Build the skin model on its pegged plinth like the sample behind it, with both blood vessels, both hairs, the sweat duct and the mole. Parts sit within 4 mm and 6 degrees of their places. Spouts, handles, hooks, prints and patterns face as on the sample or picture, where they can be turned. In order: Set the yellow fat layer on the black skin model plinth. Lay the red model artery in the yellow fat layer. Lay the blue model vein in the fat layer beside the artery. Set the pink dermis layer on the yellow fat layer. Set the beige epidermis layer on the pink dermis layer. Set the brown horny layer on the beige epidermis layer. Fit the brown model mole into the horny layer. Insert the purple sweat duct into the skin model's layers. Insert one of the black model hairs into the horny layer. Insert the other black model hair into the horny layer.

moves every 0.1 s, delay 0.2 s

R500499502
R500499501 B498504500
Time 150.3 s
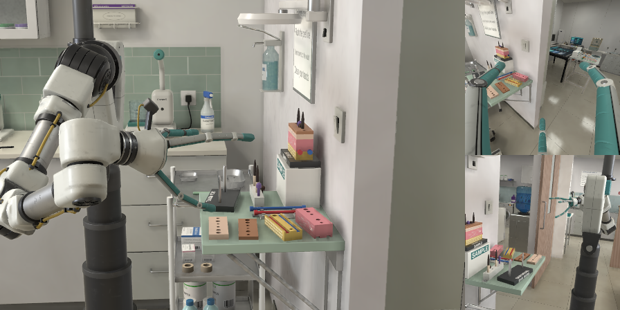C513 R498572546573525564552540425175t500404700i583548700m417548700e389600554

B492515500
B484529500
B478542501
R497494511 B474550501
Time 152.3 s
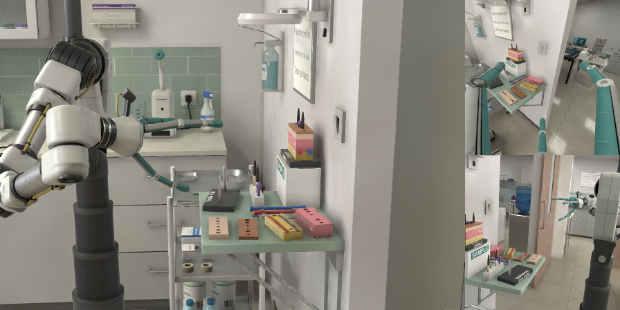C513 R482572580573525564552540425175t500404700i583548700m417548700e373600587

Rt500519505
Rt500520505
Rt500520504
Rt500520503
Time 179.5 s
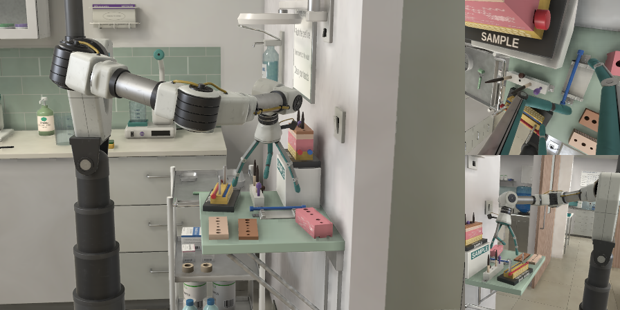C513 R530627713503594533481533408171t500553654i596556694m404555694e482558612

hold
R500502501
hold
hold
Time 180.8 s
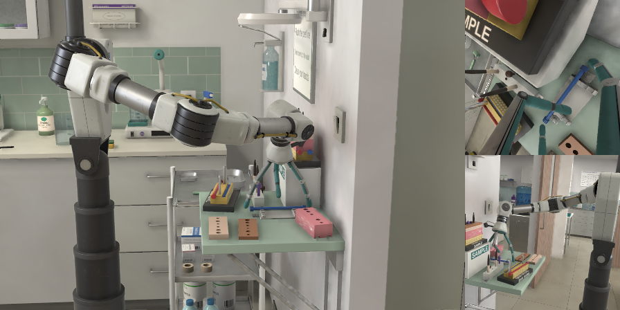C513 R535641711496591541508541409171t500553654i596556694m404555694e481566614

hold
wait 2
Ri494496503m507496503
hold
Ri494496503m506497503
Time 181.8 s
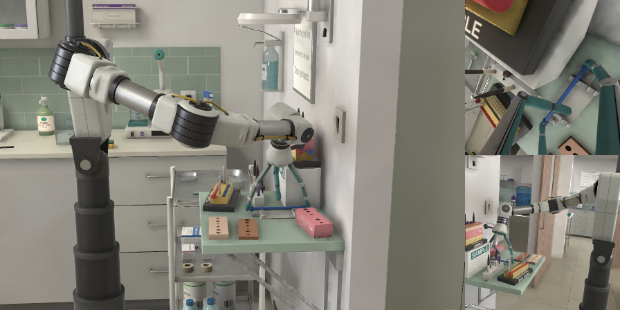C513 R535642711496591540508541409163t500553654i592552696m409552696e480567615

R499499501i491499503m509499503
Ri491500503
hold
hold
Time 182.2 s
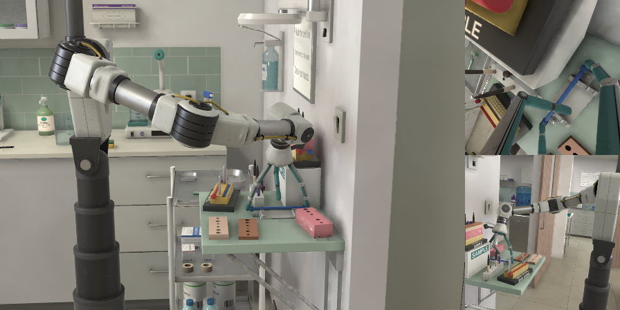C513 R535642711496591540508541409162t500553654i591551696m409552696e480567615

R498491501500499499500
R495483499499498498500
R483475494497492494500
R468472488494485489500
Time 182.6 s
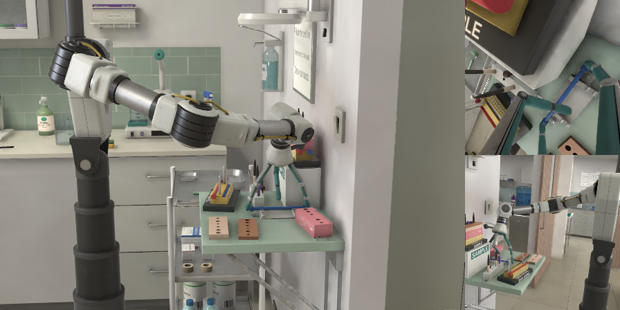C513 R535642711496591540508541409162t500553654i590552696m409552696e480567615

R453473486490476482500
R445474486487469478500
R441477493484464476500e495468480
R442480500481462476500
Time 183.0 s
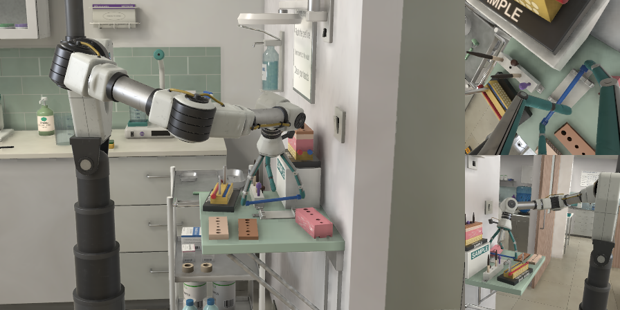C513 R528634708501593536524534409162t500553654i590552696m409552696e479561608

R444483509479461478500
R446486517478461479500
R449489526476461481500
R451493534475462482500
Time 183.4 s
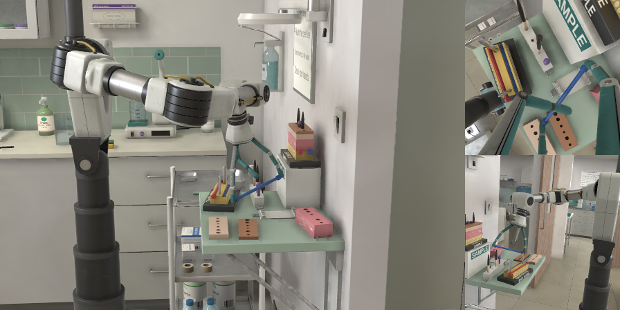C513 R513629705514596524560511420162t500553654i590552696m409552696e479551604

R454498545473463484500
R458505552474465486500
R467517548478472490500
R476530537484481493500
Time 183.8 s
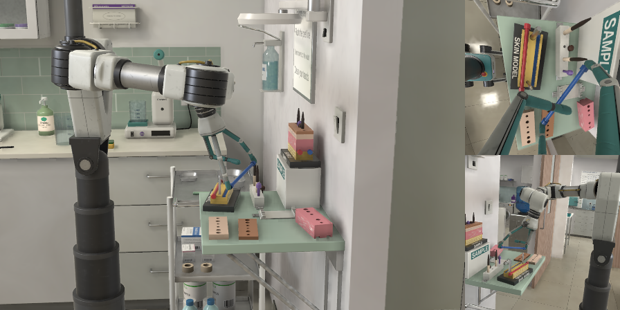C513 R498626711529595508586478454162t500553654i590552696m409552696e489543622

R487534521491490496500
R493531509
R497520502
hold
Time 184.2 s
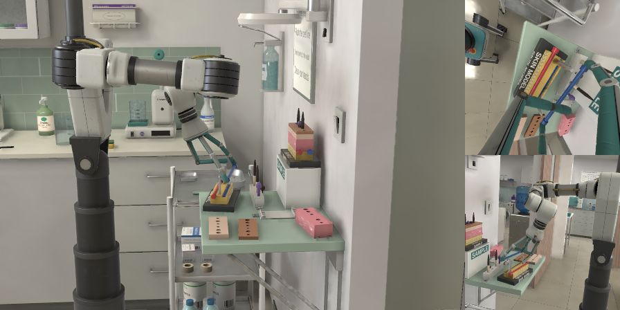C513 R488633725540591496591460490162t500553654i590552696m409552696e494544649

hold
hold
hold
hold
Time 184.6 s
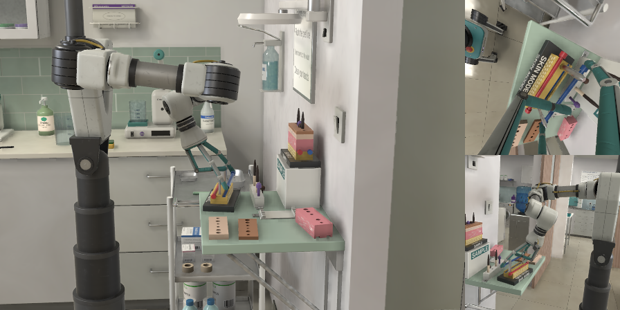C513 R487638725541591496591459491162t500553654i590552696m409552696e494547651

R499499502
hold
R499500503
hold
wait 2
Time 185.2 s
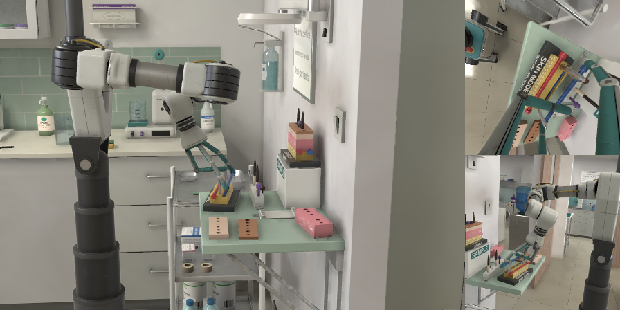C513 R487638725541591496591459491162t500553654i590552696m409552696e494547651

hold
R497502501
R495505501
R493509501
R493511501
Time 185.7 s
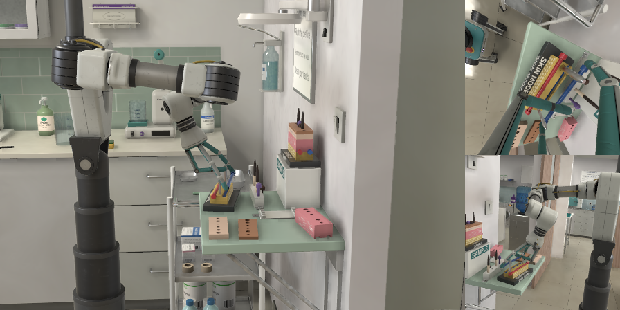C513 R487639726541591496591459491162t500553654i590552696m409552696e494547652

R494511501
R495511501499501500500
R497510501
R498509501
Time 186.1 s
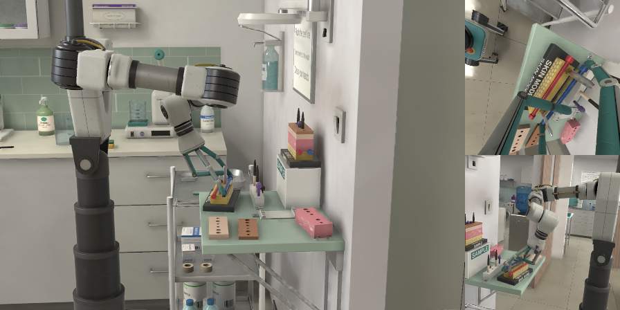C513 R485642726541591496591459491162t500553654i590552696m409552696e494550653

R499506501500500500500
hold
hold
hold
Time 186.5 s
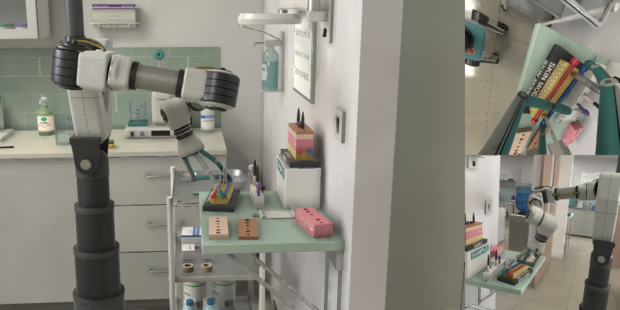C513 R485645726540591495591459490162t500553654i590552696m409552696e493552654

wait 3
R499499500
hold
hold
Ri507504496m493504496
hold
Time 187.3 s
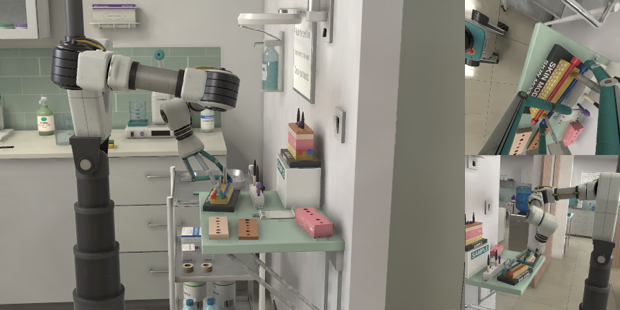C513 R485645725540591495591459490162t500553654i590552696m409552696e493552653

Ri507504496m493504496
hold
Ri500500501m501500500
Ri499499501m502499501
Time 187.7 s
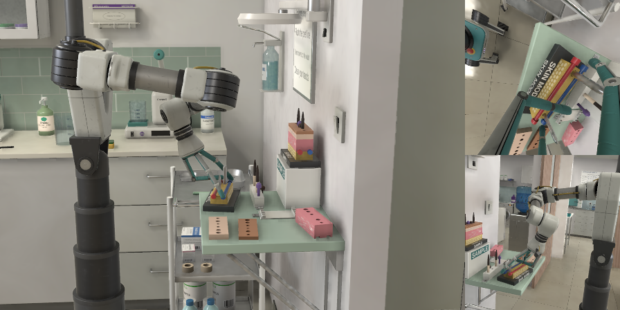C513 R485645725540591495591459490173t500553654i597556692m402556692e493552653

hold
Rm501500501
hold
hold
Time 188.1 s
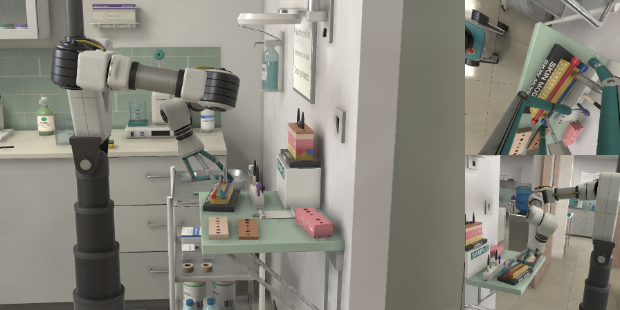C513 R485645725540591495591459490171t500553654i596556693m404555693e493552653

R499492501
R499483501
R499469501
R501460498
R510461485500498500500
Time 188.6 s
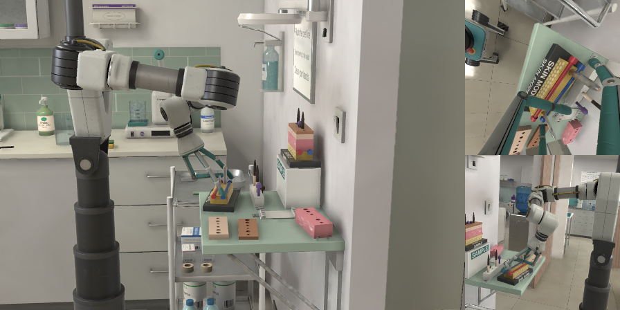C513 R485642725540591495591459490171t500553654i596556693m404556694e494551653

R521469468500496500500
R531481454500493500500
R537490446500491499500
R540497445500489499500
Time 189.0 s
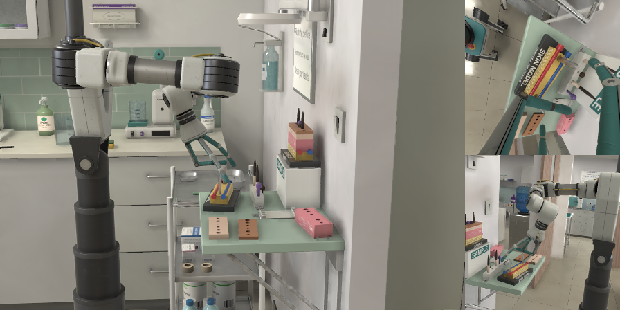C513 R489631720541591496591459493171t500553654i596556693m404556694e494542647

R542500446500487498500
R544503447500487498500
R546504449500486498500
R547506450500487498500
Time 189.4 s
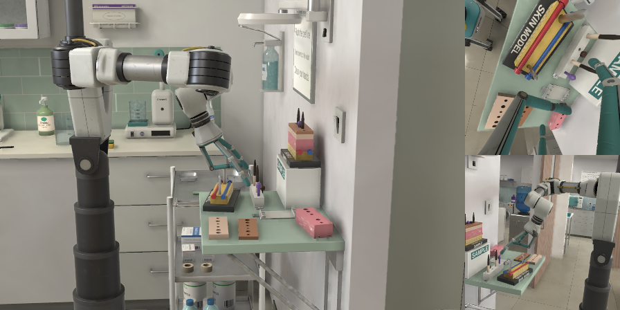C513 R502630703542591502591458504171t500553654i596556693m404556694e489536622

R549506452500487498500
R549507453500488498500
R551507454500490498500
R552507455500492498500
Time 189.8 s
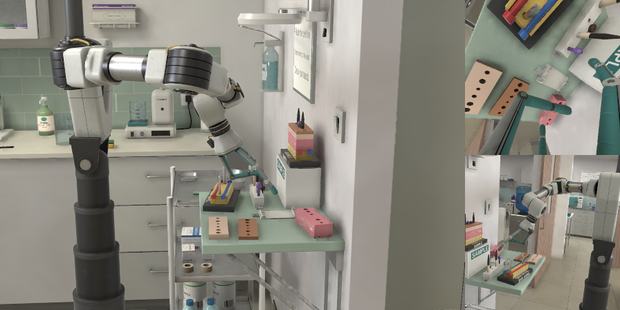C513 R518632688542590508589457517171t500553654i596556693m404556694e479533602

R553508457500495498500
R552508459
R549509462
R539507468e495504494
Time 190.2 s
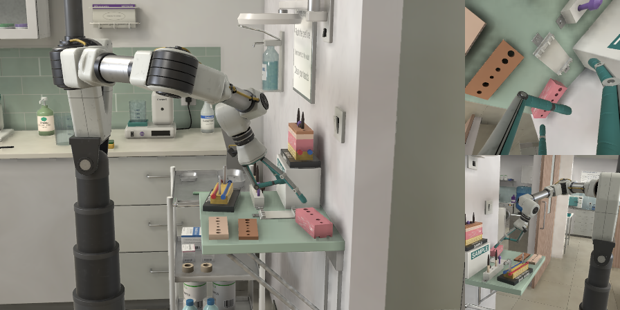C513 R536635674543589512586455524171t500553654i596556693m404556694e471534592

R528505477
R516502487
hold
hold
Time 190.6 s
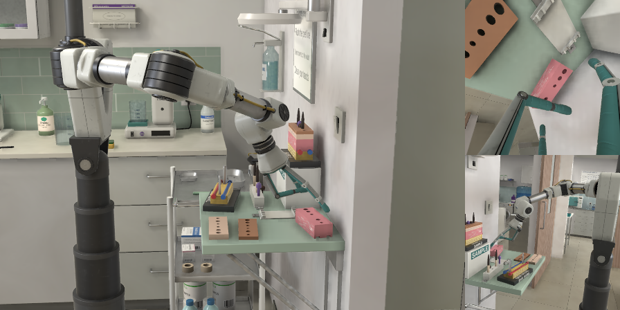C513 R548638664543589512586455525171t500553654i596556693m404556694e469535590

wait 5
R498498502
hold
hold
hold
R499504501
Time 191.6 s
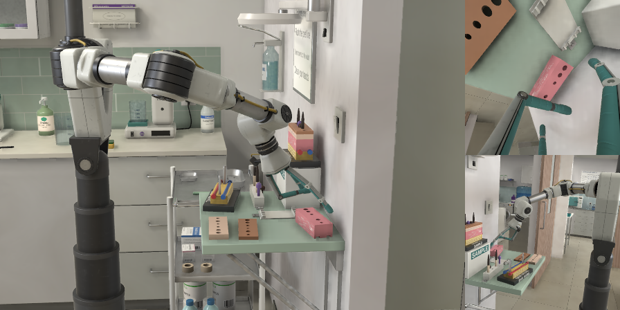C513 R550638663544589512586455525171t500553654i596556693m404556694e469535590

R499509501
R499516501
R499520501
R499521501
R498520501
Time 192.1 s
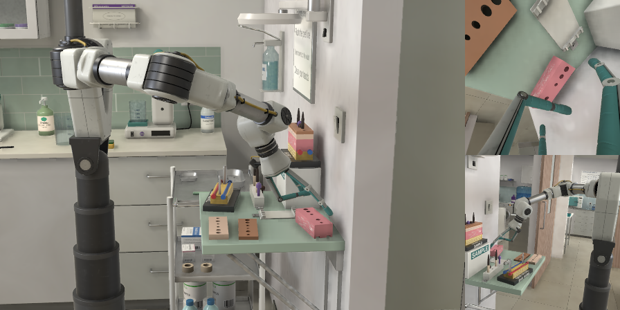C513 R550640663544589512586455524171t500553654i596556693m404556694e470537590

R499515501
R498511501
R499506501
hold
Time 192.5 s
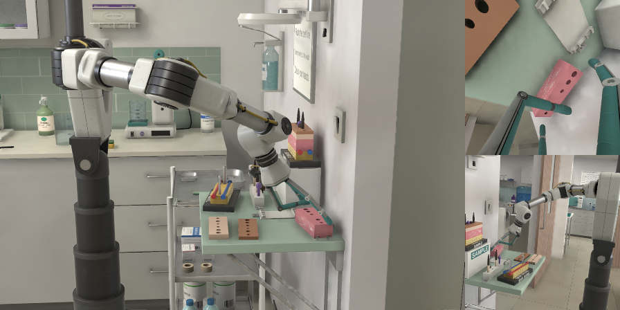C513 R550647663544589512586455525171t500553654i596556693m404556694e471540591

R499500501
hold
hold
hold
Ri493496504m507496504
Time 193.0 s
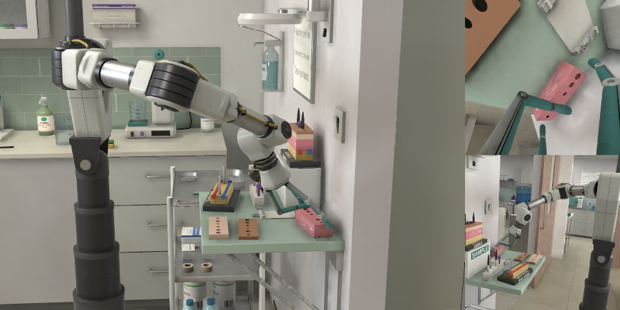C513 R550649663544589512586455525171t500553654i596556693m404556694e471541592

Ri490494505m509495504
Ri491495504
Ri494497502m505497501
Ri495497501m505497501
Ri495497501m505497501
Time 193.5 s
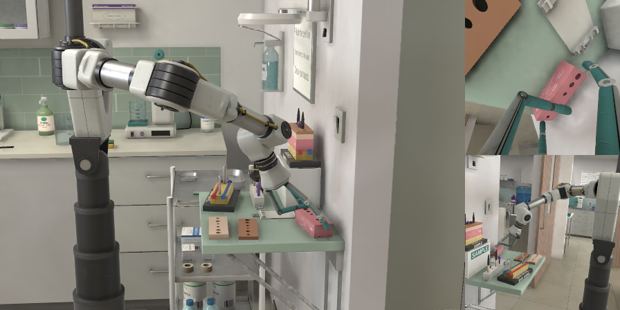C513 R550649663544589512586455525156t500553654i586550698m413550698e471541592

Ri495497501m506497501
Ri495497500m506497501
Ri495497500m506497501
Ri495497500m506496500
Ri493496501m506496501
Ri490496502m507496501
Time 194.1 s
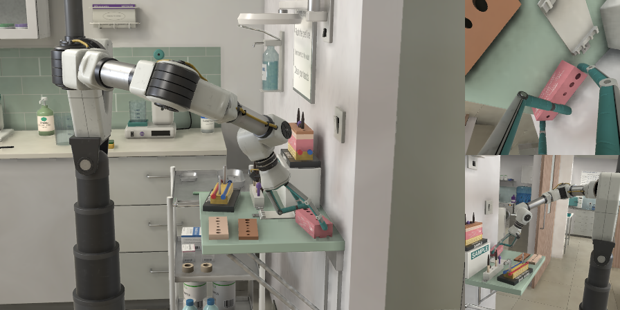C513 R550649663544589512586455525143t500553654i578545699m422546699e471541592

Ri487496502m511495502
Ri484496503m514495503
R498495502i482496503m518496503
R497488503i480496504m521497504
R490478508
